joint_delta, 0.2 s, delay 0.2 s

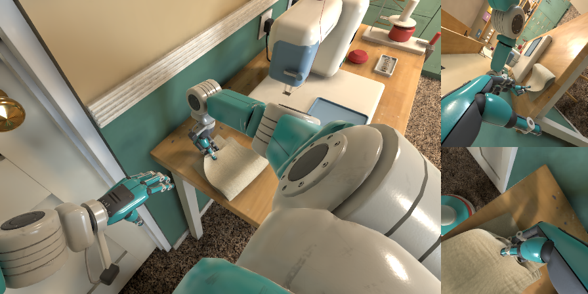R joints 31 47 -23 60 58 -84 -8, 290 -323 785, -65 9 -75, 76 7 -65, 0, tips 11 22 84, 17 32 83, 1 31 84, -9 31 81, -18 30 72. L joints 93 11 -122 99 19 5 61, 261 -130 900, -4 -40 -91, 10 91 -41, 63, tips 10 8 81, 14 -69 82, 3 -69 83, -8 -70 80, -19 -69 68. Torso joints 370. Head -55 52. Camera 82 -64 1253, 35 -50 -79, -82 -57 0

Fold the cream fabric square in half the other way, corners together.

R500499500499501500498500t501525491i495490495m502493496r500498499l500500500 Lt500500500i500500500m500500500 E500499
